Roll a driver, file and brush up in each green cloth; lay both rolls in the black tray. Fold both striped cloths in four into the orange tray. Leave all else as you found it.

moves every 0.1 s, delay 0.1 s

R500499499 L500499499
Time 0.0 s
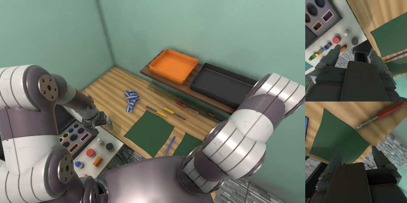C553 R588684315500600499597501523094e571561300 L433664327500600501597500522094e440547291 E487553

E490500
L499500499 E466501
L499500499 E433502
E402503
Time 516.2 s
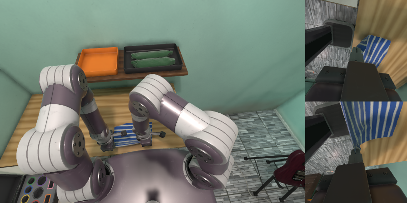C556 R497692307514599501490500599002e500567298 L445693301500600500489500599001e444566308 E494556

R502499490 L502499490
R502499490 L501499490
R502500494
hold
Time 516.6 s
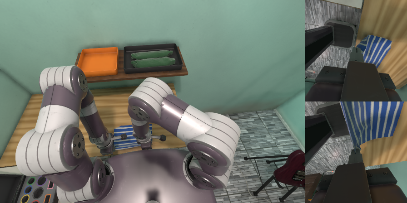C556 R497692303513599501490500599002e500567295 L445693297500600500489500599001e444566308 E494556

hold
R501499499 L501500499
hold
hold
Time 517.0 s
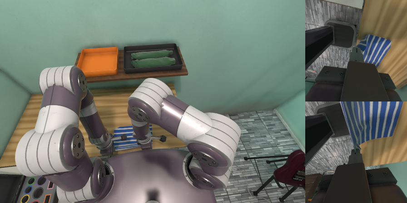C556 R497692303514599501490500599002e500567295 L446693297500600500489500599001e444566308 E494556

hold
L500499500
hold
R501496499 L500496498
R501492497 L501492497
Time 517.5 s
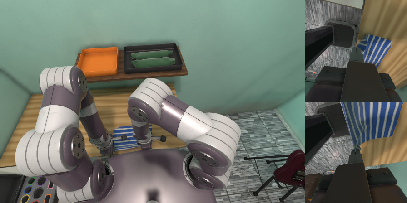C556 R497692303513599501490500599002e501566295 L446692297500600500489500599001e444566307 E494556

R501491497 L501491497
R502491497 L501491497
R501492498 L500492498
R501493499 L500493498
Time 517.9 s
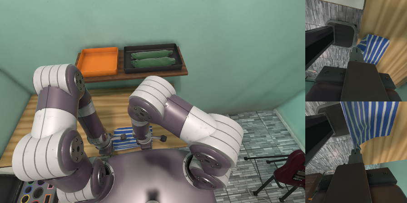C556 R497688302513599501490500599002e502563294 L446688296500600500489500599001e444562305 E494556

R502493499 L500493499
R501493499 L501493499
hold
hold
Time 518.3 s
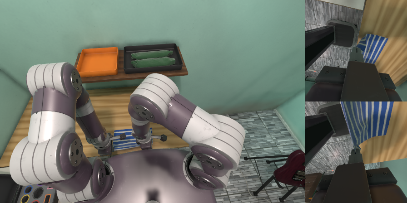C556 R497686302513599501490500599002e503561293 L446686296500600500489500599001e445559303 E494556

hold
R501499500 L500499500
hold
R501500500 L500500500
R501502504499500500500 L500502504
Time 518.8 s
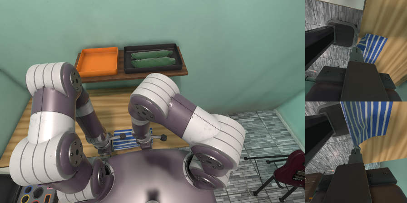C556 R497686302513599501490500599002e503561293 L446686296500600500489500599001e445559303 E494556

R501505509498500500500 L500505509
R501507511497500500500 L500506511
R501508512497500500500 L500507512
R501510516496500500500 L500511516
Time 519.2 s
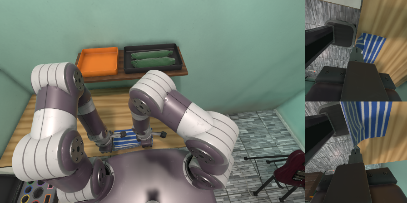C556 R497689306513599497490504599002e501564299 L445689301500600500489500599001e445562306 E494556

R501514519494500500500 L500514520
R501515521493500500500 L500514521
R501513521494500500500 L500513521
R501512519494500500500 L500512520
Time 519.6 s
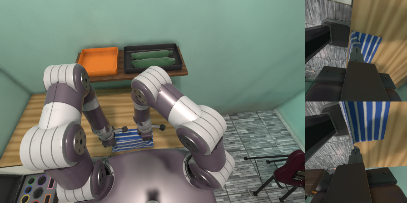C556 R497695315514598487490514598002e501571311 L445695310500600500489500599001e445568311 E494556

R501512518494500500500 L500512519
R501514518494499500500 L500515518
R501517518494500500500 L500517518
R502518518493500500500 L500517518
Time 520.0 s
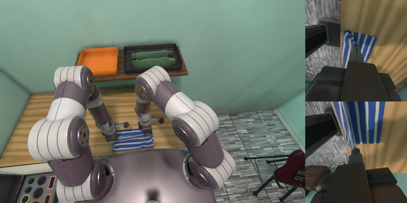C556 R497702323514596477490524596002e502580320 L445702319500600500489500599001e445575317 E494556

R502517517493500500500 L500517517
R501516514494500500500 L501516515
R502515512495500500500 L501514512
R502514511496500500500 L500514511
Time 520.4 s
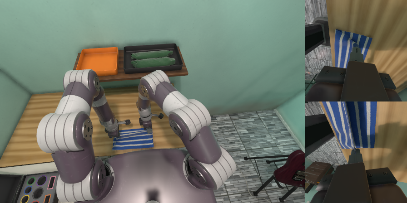C556 R497709330514593467490534593002e504591327 L445709325500600500489500599001e446582321 E494556

R501513510496500500500 L500513510
R501508506 L500508506
hold
hold
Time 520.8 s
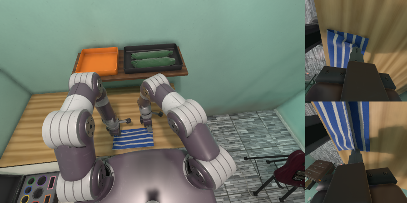C556 R497713332514592464490538592002e505596329 L445713328500600500489500599001e446586322 E494556

hold
R501505503 L500506502
R501511507 L500512506
R501510507 L500511505
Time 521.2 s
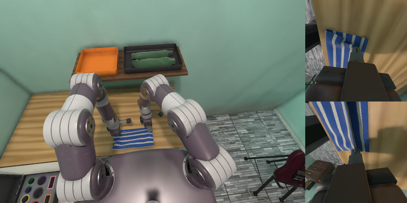C556 R497715334514592464490538592002e505599330 L445716330500600500489500599001e446589324 E494556

R500506504 L500508502
R501504502 L500506501
R501503501 L500505500
R501502501 L500503500
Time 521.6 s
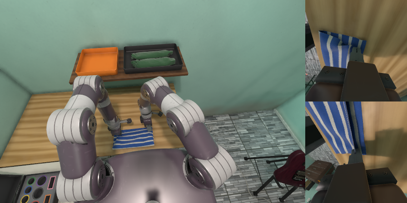C556 R497718336514592464490538592002e505602331 L445719331500600500489500599001e446592325 E494556

hold
hold
hold
L500495499500498500500
R501499501 L500491500500496500500
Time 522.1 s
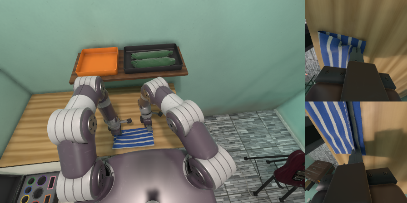C556 R497718336514592464490538592002e505602331 L445719331500600500488500599001e446592324 E494556

R501498502 L500490501500494500500
L500491501500493500500
R501499501 L500494501500490500500
L499497501500486500500
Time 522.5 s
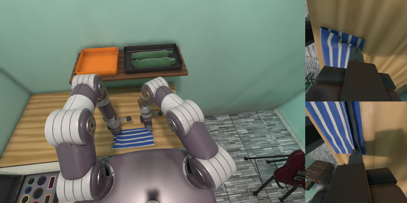C556 R497718336514592464490538592002e505602331 L445715332500600500479500598001e446588323 E494556

L499498500500484500500
R501499500 L499498500500484501500
L500498500500484501500
R501499501 L500499500500484500500
